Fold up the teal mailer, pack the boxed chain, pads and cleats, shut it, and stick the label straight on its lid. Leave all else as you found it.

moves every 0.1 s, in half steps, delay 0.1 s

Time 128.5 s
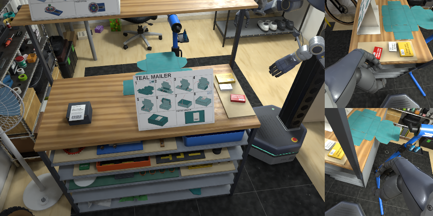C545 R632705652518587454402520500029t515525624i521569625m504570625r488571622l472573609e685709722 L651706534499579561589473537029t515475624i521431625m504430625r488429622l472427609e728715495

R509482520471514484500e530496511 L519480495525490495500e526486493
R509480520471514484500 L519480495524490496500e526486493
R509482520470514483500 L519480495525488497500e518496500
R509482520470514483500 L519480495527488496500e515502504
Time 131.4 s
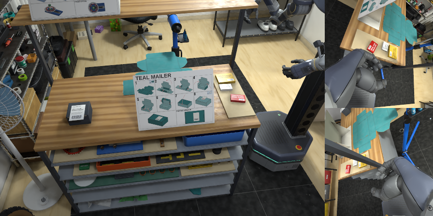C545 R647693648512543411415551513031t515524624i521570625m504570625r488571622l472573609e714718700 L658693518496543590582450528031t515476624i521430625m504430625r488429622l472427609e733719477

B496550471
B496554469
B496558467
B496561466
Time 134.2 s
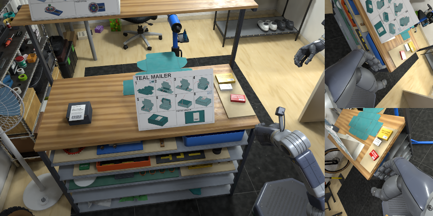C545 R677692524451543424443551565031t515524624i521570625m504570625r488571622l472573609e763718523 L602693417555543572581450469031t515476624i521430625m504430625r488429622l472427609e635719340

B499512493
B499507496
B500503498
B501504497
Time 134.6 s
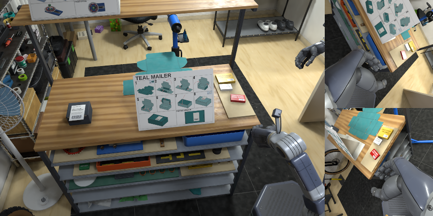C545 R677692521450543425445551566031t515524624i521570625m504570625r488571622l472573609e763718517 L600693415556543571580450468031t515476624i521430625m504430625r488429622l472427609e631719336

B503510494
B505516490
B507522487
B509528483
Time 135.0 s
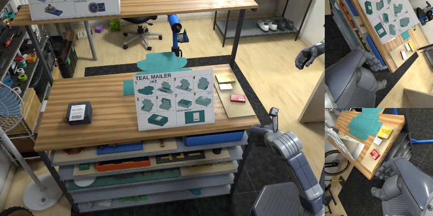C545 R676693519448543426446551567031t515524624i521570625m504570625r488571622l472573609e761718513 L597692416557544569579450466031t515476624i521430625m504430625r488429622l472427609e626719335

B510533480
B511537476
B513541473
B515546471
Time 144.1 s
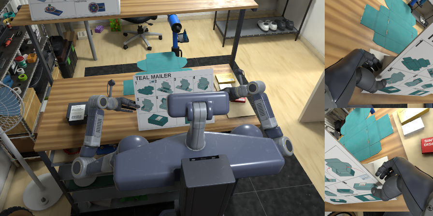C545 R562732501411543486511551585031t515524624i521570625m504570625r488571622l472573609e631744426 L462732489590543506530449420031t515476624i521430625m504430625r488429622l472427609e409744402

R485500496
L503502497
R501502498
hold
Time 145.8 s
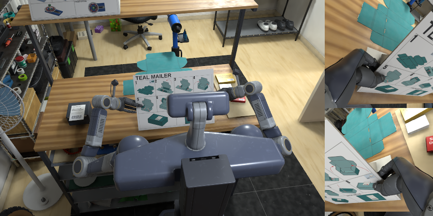C545 R560732500411543486511551585002t515536625i521553626m504554626r487555623l472556609e631744427 L465732490590543506530449420002t516463625i521447626m504446626r487444622l472444609e409745403

Rt502517493i499493496m500498497r501496498 Lt501486495i499506497m500502498r500503499
Rt503524490i499491495m500497497 Lt502477491i499508495m500503497r500504498
R501500498t502521491m500495497r501495498l501499500 L498500499t502478491i499509496m500504498l500501500
R500492500t502521492i499490496l501498500 L500492500t502478491i500510496m500505498
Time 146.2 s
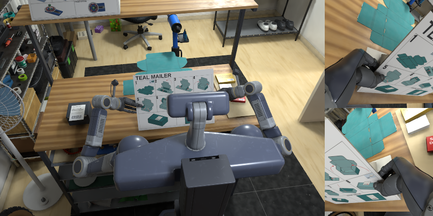C545 R559732500411543486511551585000t515539624i521551625m504554625r488555622l472552609e630744427 L465731490590543506530449419000t515461624i520449624m504447625r487445622l472448609e409745403

R502484501501502498500 L499484502502500501500r501505498
R500478503l501498499 L497480503l501502499
R500478510i500489495m501494497 L497478510t502480492i498511495m501506497
R497486539 L495484537i498512494
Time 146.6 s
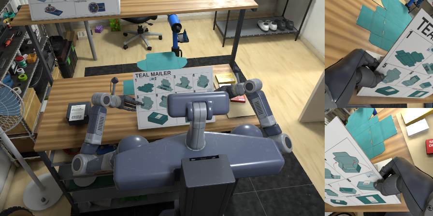C545 R559728501411544486512550586000t515540624i520553625m503553625r488554622l472550609e631742429 L465728491590543506530450419000t516460624i522448625m504447625r487446622l473450609e408743405

R493494569 L491494568e500462551
R490500585 L489500584e505460558
R492502586t501519492i499487494m500495498r500498499 L487502585500498500500e510462560
R492502583 L489502584e515464561
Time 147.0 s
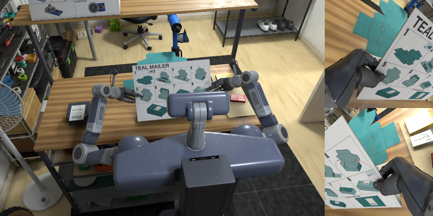C545 R557726517411543486511551585000t516540624i521553625m504553624r488552621l473549608e628736438 L463726506590543506530449419000t516460624i522447625m504448625r487448621l473450608e409736415

R492502583 L489502584e519462562
R492500583 L489500584e525460561
R490502585 L489502584e529456562
R490516592t499521491i498489495m500499499r500499500 L490516592t500478491i498511496m499500500l500499500
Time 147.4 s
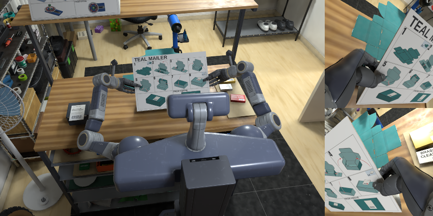C545 R556724534411543486510550586000t518538624i522552625m504550624r488551621l473550608e621728450 L461724523590542507529450419000t518463625i522449624m505451623r488449620l473450608e413729427

R487526598t499523490m500499499 L490526598t499476490i498510496m500501500
R484534595i499491496 L494534596
R483538587t494524490r500499500 L496538590
R486538561497500495500i500493497 L501538562t489477491i500507497l500499500
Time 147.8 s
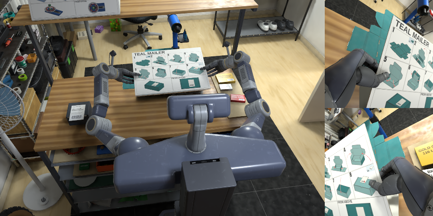C545 R554722553410541487510549586000t530538623i520549623m504548622r488550621l473550608e608717462 L458722541591541508529451418000t531463624i520452623m505452623r488450620l473449608e422718441

R489536527 L506536528
Rr500499500 L509530505
Rt484519493
Lt484480493l499499501
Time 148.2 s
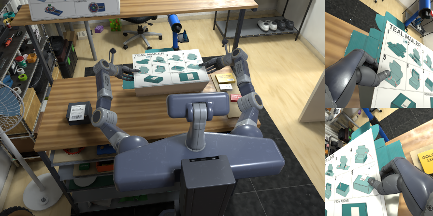C545 R554723559410541487510550586000t534541622i520549623m504548622r488549621l473550608e600711467 L457723547591540508529450419000t535460622i521451624m505452623r488450620l473448608e428713447

R494524492 L509524492
R495518481 L511518483
R495514468e538520482 L512514469l500501500
R498512458 L513512459
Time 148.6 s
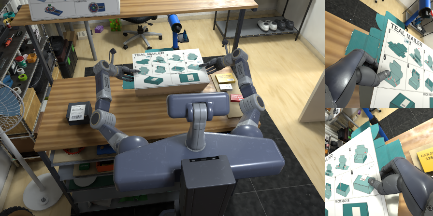C545 R554722555410541487510550586000t533541622i520549623m504548622r488549621l473550608e605714464 L457722544591541508530450419000t534460622i521451624m505452623r488450620l472447609e425716444

R498514452 L515512453
R499516450 L514516452e468522466
R501520452 L512520453e471522466
R499522453t489518493r500499500 L512522453e476522470
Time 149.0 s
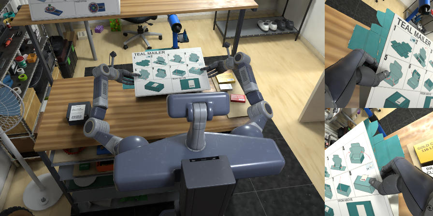C545 R555722545410542487511550586000t531541622i520550624m504548622r488549621l473550608e613721458 L459722534591542508530450419000t531459623i521450624m505452623r488450620l472448609e418722437

R499526453 L511526455t489481493l500501500e478522470
R501528454 L513528456
R501532454 L511532458
R500536456 L511536458
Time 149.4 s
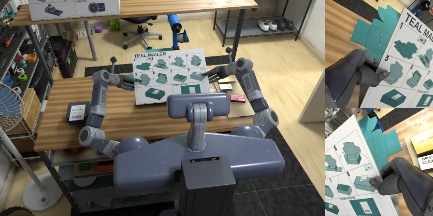C545 R556724537410542487511549586000t530542622i520551624m504548622r488548621l473550608e618725454 L460724526590542508531450419000t530459623i521449625m505452623r488450620l472449609e415726431

R500532469t492518493i500489495r500499500 L510532469t492481492i499510495l500501500
R496524486 L507524488
hold
Rt494518493r500498499 Lt494480492m500502498
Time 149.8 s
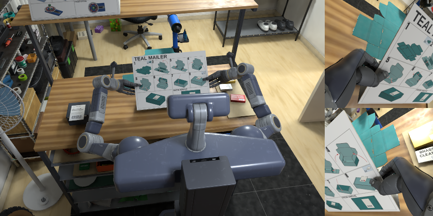C545 R556726532411543487511549586000t529541623i520551624m504550623r488548621l473550608e621730449 L461726521590543508530451419000t529460623i520449624m505451624r488450620l472450609e413731426

hold
R495520491t495519492r500499500e508498494 L506520492t495480492
R499528476 L508528478
R498532467t496519492r501500500 L508532471
R497530472 L509530474t497480492
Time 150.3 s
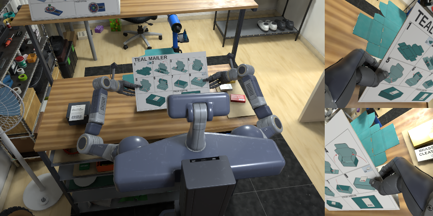C545 R557728529411543487511549586000t529540623i520551624m504550623r487548622l473550608e623731447 L461728518590543508530451418000t529460623i520449624m504450623r488450620l472450609e412733424

R496526476t497519492r501497499 L508526478
R498522477 L506524479
R497518482t498520492i500489496m501496498r501494497 L507520485
Lt499480491
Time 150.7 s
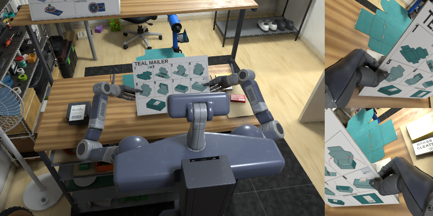C545 R557732524411543487511549586000t529539623i520551625m504552624r487552623l473550608e624736442 L461732513590543508530451419000t529461624i520448625m504448624r487447621l472450609e412737419

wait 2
Rt499515495i499492496m500496498r501495498 Lt499485495i500508497m500504498r501502499
Rt500504499i500498499m500499500r500499499 Lt500496499i500502499m500501499r500501500
Rt500499500i500501500m500501500r500501500l500501500 Lt500501500i500499500m500499500r500499500l500499500
Rt500498500i500502500m500502500r500502500l500503500 Lt500502500i500497500m500497500r500497500l500497500
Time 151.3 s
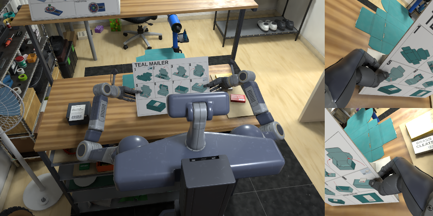C545 R557732524411543487511549586000t529538624i521552625m504553625r487553623l473550608e624736442 L461732513590543508530450419000t529462624i521448625m504447624r487447622l472450609e412737419

Rt500497500i500504500m500504500r500503500l500504500 Lt500502500i500496500m500496500r500496500l500496500
Rt499497500i500506500m500506500r500503499l499506500 L504504495t500503499i500494500m500494500r500494500l500495500
Rt493492500i500511500m500509500r501512499l499511501 Lt493507500i500491501m500491501r500491500l500488500
Rt490491500 Lt490507500i500492501l500490500
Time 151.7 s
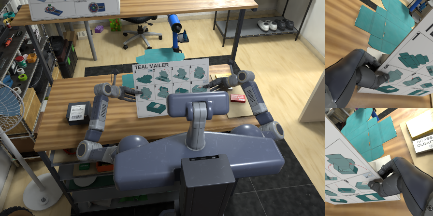C545 R557733524411543486511550586009t528533624i521557625m504558625r487556623l472555608e624736442 L462733513590543507531450419010t528467624i521443624m504442624r487441621l472445609e412738419

Rt489495501m500505501r500507499l501509500 Lt489504501m500495501r500495500
R500502497t493500501l501506500 Lt493500500i500497500l500495500
R498498499t496502500 L501498498l500496500
R499488504 L499488504
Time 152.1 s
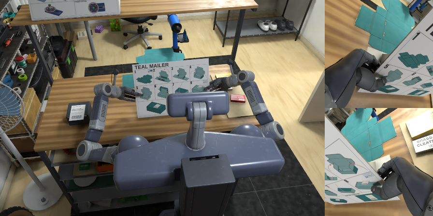C545 R557733524411543486511550586021t516528625i521564625m504564625r487565621l473566609e624736442 L462733513590543507531450419021t516472624i521436625m504436625r487435621l472434609e412737419

R498476512 L498476512
R499472514 L499472514t499500500e495464522
R499470514 L499470514
R499470514 L497470513
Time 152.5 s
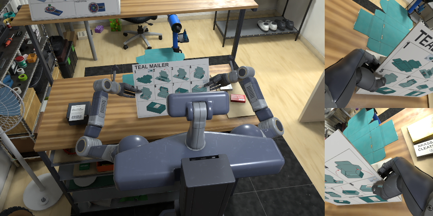C545 R556727527411543486511550586021t515529624i521565625m504564625r487565621l473567609e624733445 L462727516590543507531449419021t515471624i521435625m504436625r487435621l472433609e411733422

R498474512 L498474512
R499486504 L499486507
R500496500 L500496500
hold
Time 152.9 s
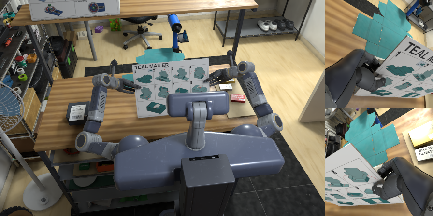C545 R556723529411543486511551586021t515529624i521565625m504564625r487565621l473567609e623728449 L461723518590543507531449419021t515472624i521435625m504436625r487435621l472433609e411729425

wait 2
Ri500501500m500499500r500499500l500499500 Li500501500m500501500l500501500
Rt500505500i500497500m500495500r500495500l500495500 Lt500496500i500505500m500505500r500505500l500505500
hold
Rm500495500r500495500l500495500 Lt500496500i500505500m500505500r500505500l500505500
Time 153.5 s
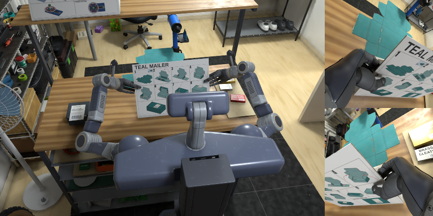C545 R556723529411543486511550586019t515530624i521564625m504563625r487564621l472565609e623728449 L461723518590543507531450419019t515471624i521437625m504437625r487436621l472434609e411729425

Rt500504500i500496500m500495500r500495500l500495500 Lt500496500i500505500m500505500r500505500l500505500
Rt499504500m500495500r500495500l500495500 Lt500496500i500505500m500505500r500505500l500505500
Ri500496500m500495499r500495500l500495500 Lt500496500i500505500m500505500r500505500l500505500
Rt500504500i500496500m500494500r500499500l500495500 Lt500496500i500506500m500505500r500505500l500505500
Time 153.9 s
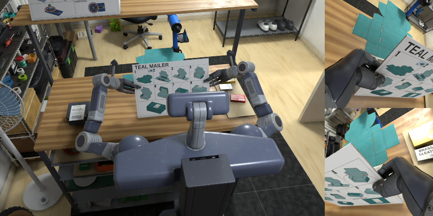C545 R556723529411543486511550586007t515535624i521560625m504556626r487557622l472559609e623728448 L461723518590543507531450419007t515465624i521443626m504444625r487443622l472441609e411729425

Ri500496500l500496500 Lt500496500m500504500r500501500l500505500
Rt500499500i500496500m500501500 Lt500495498i500503498m500501499r500502499l500505500
Rt500499500i500496500m500501499 Lt502485494i500506496m500503497r501503499
Ri500496500 Lt503477490i499510495m500505496r501504498
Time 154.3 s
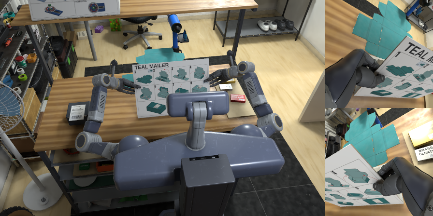C545 R556723529411543486511550586003t515536625i521555625m504553626r487556622l472553609e623729448 L461723518590543507531450419001t515464625i521449625m504447626r487445622l472447609e411729425

Rt501507498i500499499m500497499r501499500l500499500 Lt503477490i499510495m501506496
Rt502517494i500495497m500494498r501498499 Li499510496m501507497r501504498l501502499
Rt503525490i499491495m500492497r501497499l500497500
Rt503525489i499489495m501491496r500496498 Li500510496
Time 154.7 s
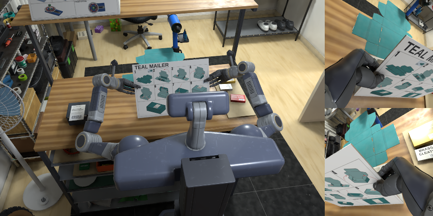C545 R556723529411543486511550586000t515538624i521552624m504553626r488556622l472552609e623729449 L462723518590543507530450419000t515461623i520449624m504447625r488445622l472448609e411729425

Rt503524490
R501498498l501498499 L500498500
R501492498 L500492500
R501486498499502502500e502480507 L500486500
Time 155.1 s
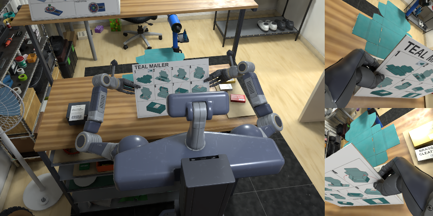C545 R556722529411543486511550586000t515539624i520552624m505553626r487556621l472550609e623728449 L461723518590543507530450419000t515461623i521449625m504447625r488445622l472449609e411729425

R500482497e502478507 L500482497
R501476496500500500500e500476510 L501476496
R501470496e498474512 L500468497
R501466498 L498466499t502479491i499512494r500502499
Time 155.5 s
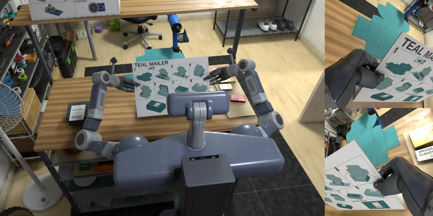C545 R556718529411543486511551585000t515540624i521553625m505553626r487554621l472549608e623724450 L461718518590543507531450419000t516461623i521448625m504448625r488447621l473450608e411725427

R500464500 L500466500
R500474500 L498474499
Rt502522491i499488495m500491495r500499500 L500488497
hold
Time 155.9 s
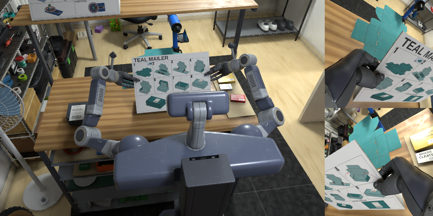C545 R556711529411543486511551585000t515540624i520553625m505553626r487554621l473549608e623721451 L461711518590543507531450419000t516461623i523448625m504448625r488447621l473450608e411722428

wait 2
Ri500487494r501497499
R501500496
hold
Li497513495r500501500l502500500
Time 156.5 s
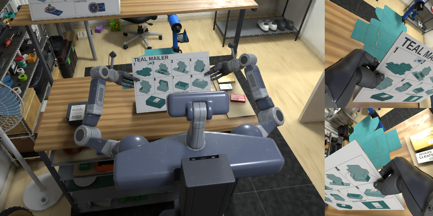C545 R556711529411543486511551585000t515540624i519553625m504553625r488554621l473549608e623721451 L461711518590543507531450419000t516460623i523448625m504448625r488447621l473450608e411722428

hold
hold
R500498500 L498498499
R498492512504500501500 L498490512501504508500
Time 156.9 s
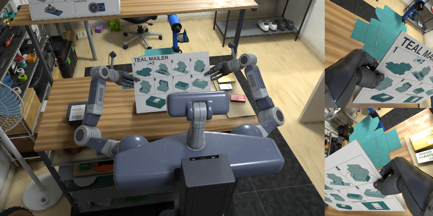C545 R556711529411543486511551585000t515540624i519553625m504553625r488554621l473549608e623721451 L461711519590543507531450419000t516460623i520448625m504448625r488447621l474450609e411722428

R497484526510500500500t501522490m500490494r500499500 L499482527505508517500
R498480534513502500500 L499478536505510519500t502480492i499513494r500502499l499499500
R498480534512502502500 L499478536504508521500
R496480533512500502500 L499476536505508522500
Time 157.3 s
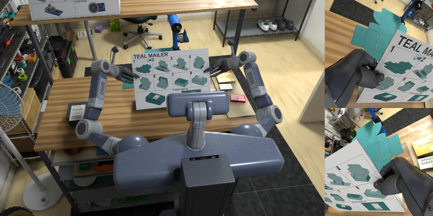C545 R555708536410543489511545589000t514540624i519553625m502552625r488554621l473549608e620718455 L461708525585553503531455416000t516460623i520448625m504447625r488446621l474450608e415712436

R496480533512500502500 L498476534505510522500
R496480533512500502500 L498478534505510522500
R496480533513502500500 L499478533505508522500
R496480530513502500500t501520491m502491495r500498499e483476515 L499478533505508522500
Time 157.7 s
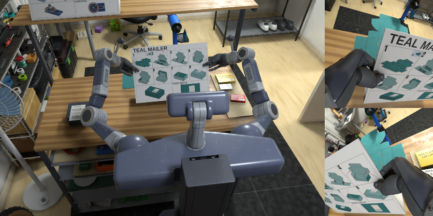C545 R554704543410543492510538592000t514541624i519554625m502552625r488553621l473549608e616716458 L460704532576565499531462413000t516460623i519448625m504447625r487446621l473449608e421703442

R497480529512500502500e481476513 L500480531505508519500
R499488517507500501500e486480511 L500486518503504513500
hold
R498500496
